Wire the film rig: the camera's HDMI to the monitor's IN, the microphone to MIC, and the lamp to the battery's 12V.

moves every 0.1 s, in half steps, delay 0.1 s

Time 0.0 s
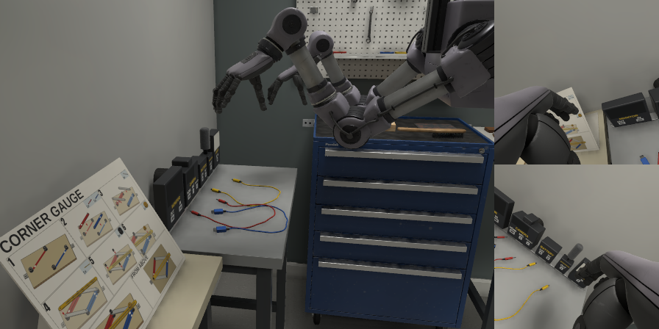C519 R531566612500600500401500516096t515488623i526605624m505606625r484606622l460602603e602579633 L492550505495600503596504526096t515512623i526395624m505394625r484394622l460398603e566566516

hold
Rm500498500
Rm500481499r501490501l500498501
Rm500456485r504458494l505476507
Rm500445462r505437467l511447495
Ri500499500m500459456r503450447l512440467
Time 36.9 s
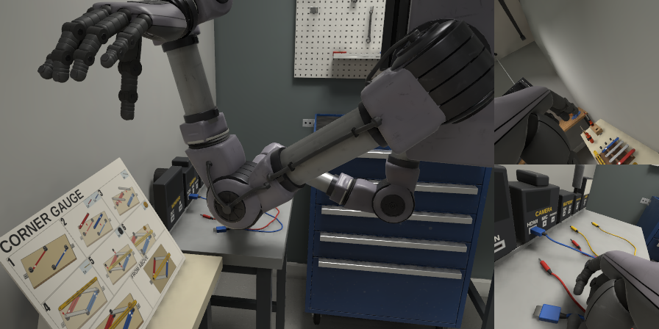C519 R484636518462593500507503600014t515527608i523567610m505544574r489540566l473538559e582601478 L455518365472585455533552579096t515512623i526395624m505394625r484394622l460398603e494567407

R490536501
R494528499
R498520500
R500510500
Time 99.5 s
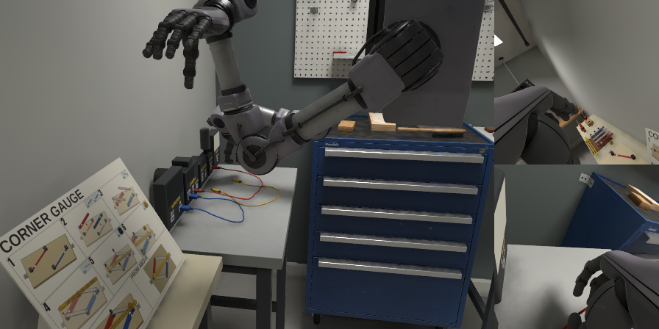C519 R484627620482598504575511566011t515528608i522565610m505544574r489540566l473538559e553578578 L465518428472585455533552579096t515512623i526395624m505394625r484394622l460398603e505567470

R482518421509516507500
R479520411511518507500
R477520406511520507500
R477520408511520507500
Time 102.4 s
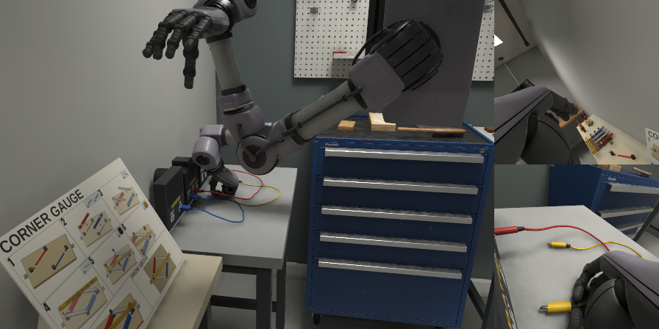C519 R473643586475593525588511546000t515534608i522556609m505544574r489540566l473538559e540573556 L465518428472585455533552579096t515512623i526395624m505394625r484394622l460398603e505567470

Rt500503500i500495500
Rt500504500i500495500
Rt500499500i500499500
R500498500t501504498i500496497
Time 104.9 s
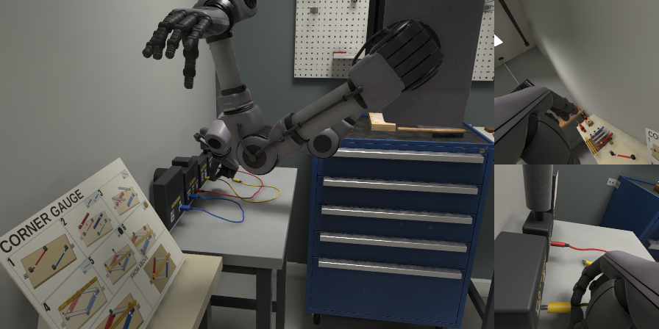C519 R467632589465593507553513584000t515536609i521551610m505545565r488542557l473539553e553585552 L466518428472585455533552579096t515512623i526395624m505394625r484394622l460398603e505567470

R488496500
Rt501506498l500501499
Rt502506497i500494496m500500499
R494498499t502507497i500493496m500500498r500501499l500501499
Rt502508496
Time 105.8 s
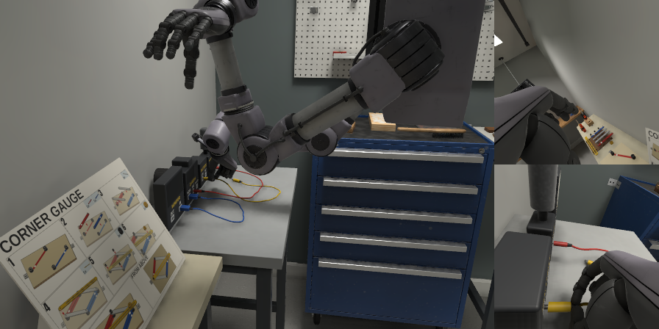C519 R466632589465594507553513584000t514538608i521552609m505545563r488543556l472540552e552584553 L466519428472585455533552579096t515512623i526395624m505394625r484394622l460398603e505567470

R478492499i499480485l500500499
R476492497
R474492497r500500499
R474490499
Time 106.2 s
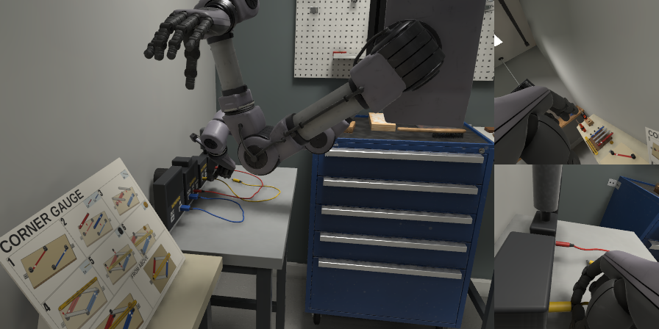C519 R465632589466594507554513583000t514539608i521552609m505545563r488543556l472540551e549582553 L466519428472585455533552579096t515512623i526395624m505394625r484394622l460398603e505567470

R474490499
hold
hold
R490496499
R504500500
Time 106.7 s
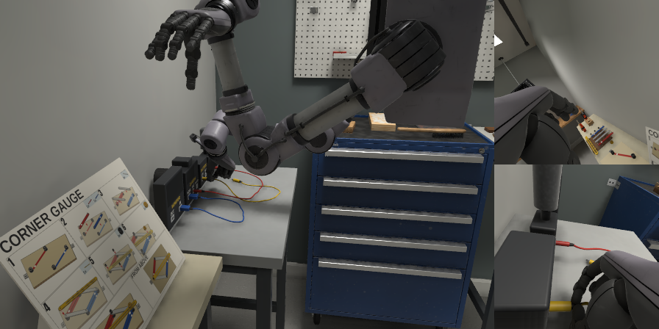C519 R465632589466594508554513583000t514539608i521552609m505545563r488543556l472540551e549582553 L466519428472585455533552579096t515512623i526395624m505394625r484394622l460398603e505567470

R506502499
R506502499
hold
hold
R502500498500500500500
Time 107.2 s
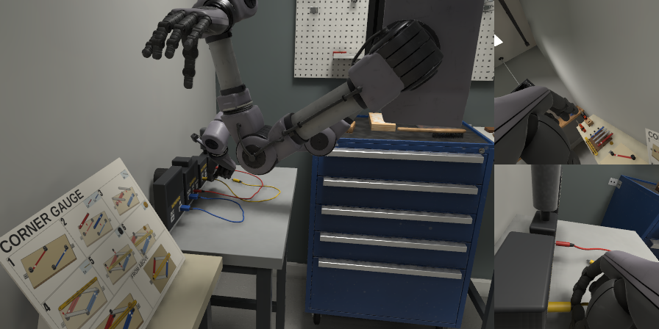C519 R465632589465593507553514584000t514539608i521551610m505545563r488543556l472540551e551584553 L465518428472585455533552579096t515512623i526395624m505394625r484394622l460398603e505567470

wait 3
Rt505519488i499481485m500500501r500500501
Rt503511493i499490492m500499504r500499504l500499503
Rt502500498i500502498m500498508r500499505l501498507
Rt502494500i501509500m500500507r500497507l500499506
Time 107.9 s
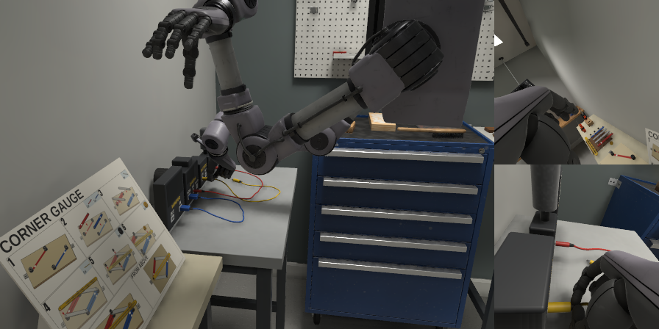C519 R465632589465593508554514583000t514539608i521551610m505544564r488543557l472540551e551584553 L465518428472585455533552579096t515512623i526395624m505394625r484394622l460398603e505567470

Rt502494500i501510500m500500506r500498507l500499505
Rt501494501i501509501m500500505l500499503
Rt500498500i500502500m500500503
hold
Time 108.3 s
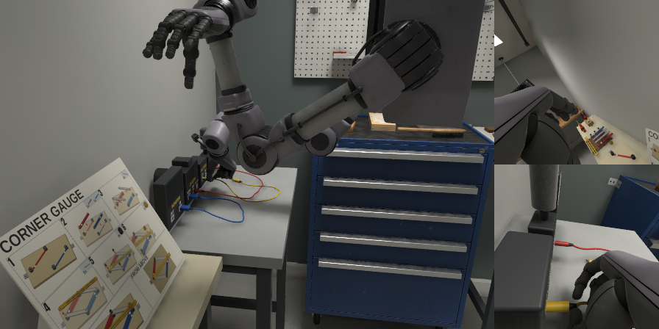C519 R466632589465593507553514583005t516532608i522562610m505543573r489540566l473538559e552584553 L466518428472585455533552579096t515512623i526395624m505394625r484394622l460398603e505567470

R504496500t500498500i500501500
R518486502t500496500i501504500
R531480508500504498500
R542490519502514496500i500502500
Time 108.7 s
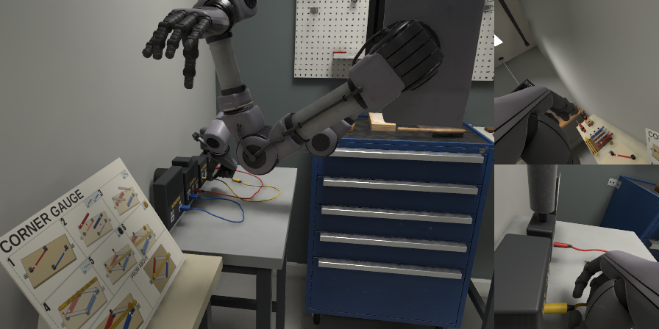C519 R467630589464593507553514583008t516530608i522563609m505543574r489540566l473537560e553585552 L465518428472585455533552579096t515512623i526395624m505394625r484394622l460398603e505567470

R547500530504526497500
R550510538506532497500
R549514542506534497500
R549518540504534497500
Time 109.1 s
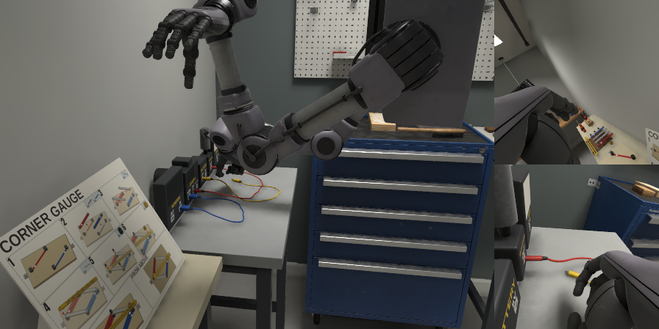C519 R477630595468594516566510574011t516528608i523565609m505544574r489540566l473537560e557588554 L465518428472585455533552579096t515512623i526395624m505394625r484394622l460398603e505567470

R547516540504532497500
R546516538507532495500
R538514535507528495500
R529510526504522499500
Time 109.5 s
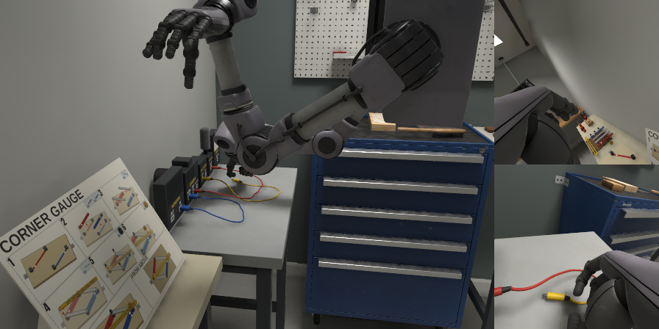C519 R489634606477593528584505553011t516528608i523565609m505544574r489540566l473537560e559588562 L466518428472585455533552579096t515512623i526395624m505394625r484394622l460398603e505567470

R518506516502514498500
R509504507
hold
hold
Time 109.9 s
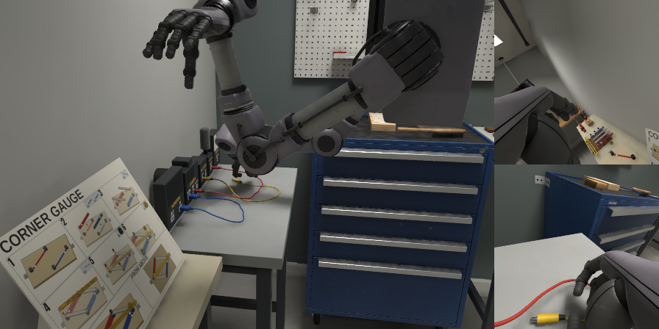C519 R493635609481593531589503546011t516528608i523565609m505544574r489540566l473537560e559588563 L465518428472585455533552579096t515512623i526395624m505394625r484394622l460398603e505567470

hold
hold
hold
R498500500
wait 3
R496510503
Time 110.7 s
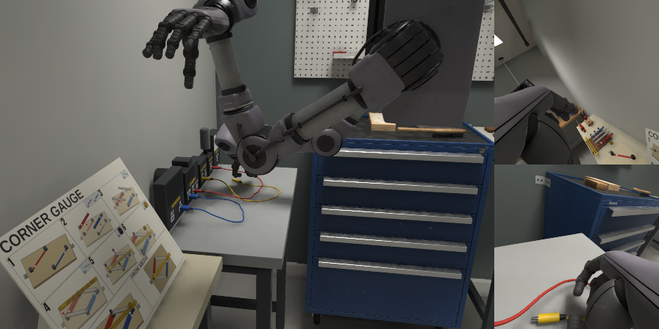C519 R492635609481593531589503546011t516528608i523565609m505544574r489540566l473537560e559587563 L465518428472585455533552579096t515512623i526395624m505394625r484394622l460398603e505567470

R491520509
R491528511
R493532507
R496526503
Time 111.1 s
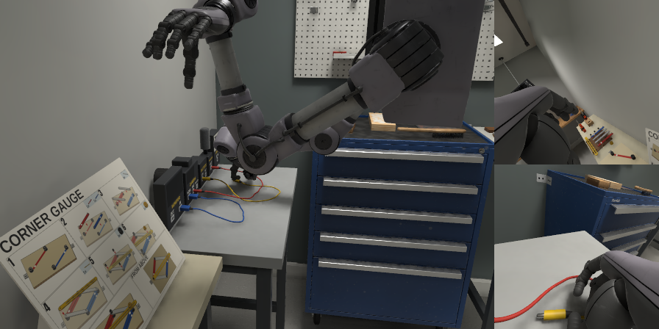C519 R491640611481593531589503546011t516528608i523565609m505544574r489540566l473537560e556585565 L465518428472585455533552579096t515512623i526395624m505394625r484394622l460398603e505567470

R498518500
R500508500500498502500
hold
hold
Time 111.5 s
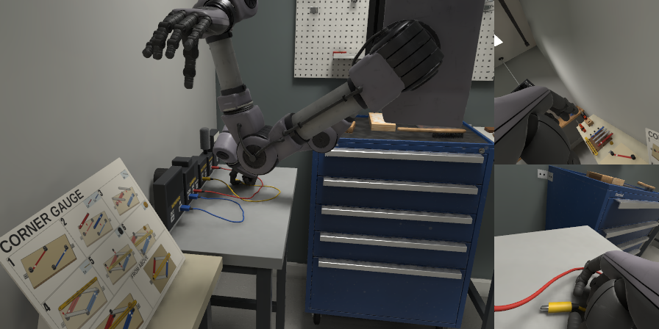C519 R490643611480593531588504547011t516528608i523565609m505544574r489540566l473537560e556585565 L465518428472585455533552579096t515512623i526395624m505394625r484394622l460398603e505567470

hold
R500502500t500503500i500499500
Rt500506500i500495500
R500502500
Ri500495500
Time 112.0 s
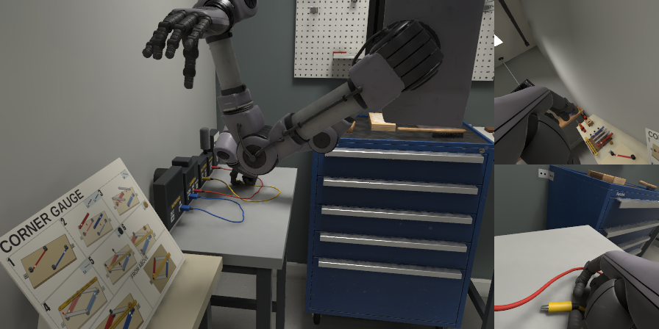C519 R490643611480593531588504547004t516533608i522561609m505544574r489540566l473537560e556585565 L465518428472585455533552579096t515512623i526395624m505394625r484394622l460398603e505567470

Ri500495500
Ri500495500
Rt499502500i499495500
Rt499503501i499495500
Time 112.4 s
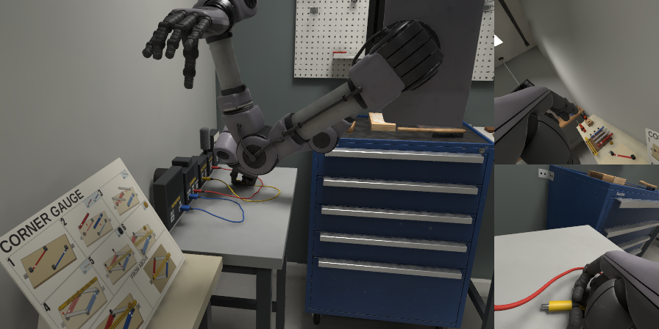C519 R490643611480593531588504547000t516535608i522555610m505544574r489540566l473537560e556585565 L465518428472585455533552579096t515512623i526395624m505394625r484394622l460398603e505567470

Ri500495500
Rt500499501i500499500
Rt501503499i500496498l500500499
Rt501506497i500493495m500500497r500500497l500500498
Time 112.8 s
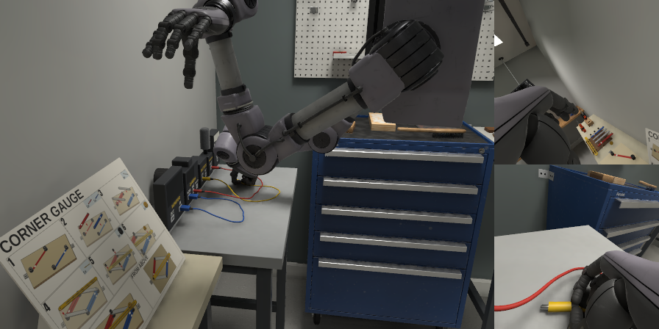C519 R490643611480593531588504547000t516535608i521553610m505544574r489540566l473537559e556585565 L465518428472585455533552579096t515512623i526395624m505394625r484394622l460398603e505567470

Rt501509496i499491494l500500497
Rm500500497r500500497
Ri499493496m500500497r500500497l500500498
Rm500500497l500500498
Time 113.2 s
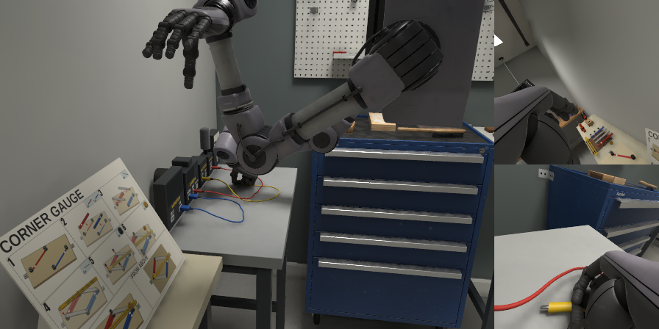C519 R490643611480593531588504547000t515536608i521551609m505544570r489540562l473537556e556585565 L465518428472585455533552579096t515512623i526395624m505394625r484394622l460398603e505567470

Rm500500497r500500497l500500498
R502494498500494500500m500500497r500501497l500500498
R502486498500486500500
R504474499500476500500t501506498i499495497m500500497r500501497l500501498
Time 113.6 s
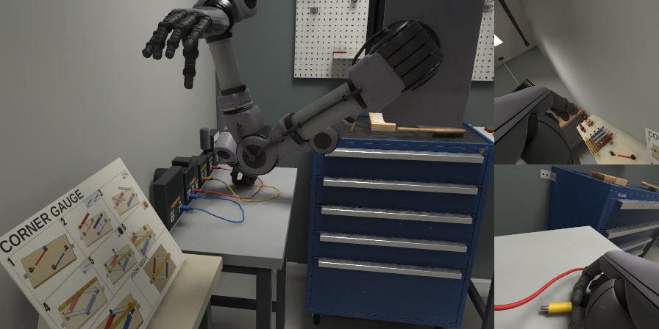C519 R490642610478593530586504551000t515537608i521551609m505544566r488541558l473537554e558587565 L465518428472585455533552579096t515512623i526395624m505394625r484394622l460398603e505567470

R502464498500470500500t501503499i500497499r500501498
R504460499500468500500m500501498r500501499
R501460506500466500500t501504499i500496498l500501499
R496462530500470498500m500501500r500500501
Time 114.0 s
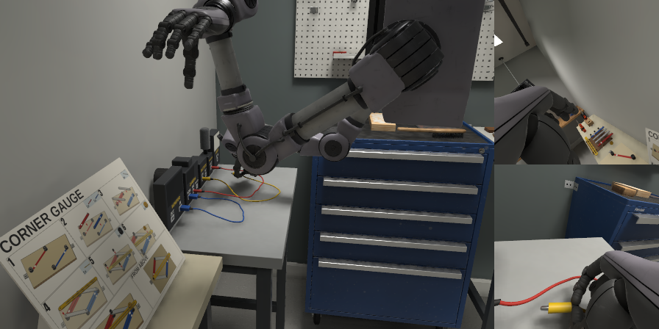C519 R491635610473593524574504568000t515536608i521552610m505544564r488542557l473538552e565591563 L465518428472585455533552579096t515512623i526395624m505394625r484394622l460398603e505567470

R489472557500478498500m500500501l500501500
R480488580498486498500
R476502592496490498500
R476506598496492498500t501505498
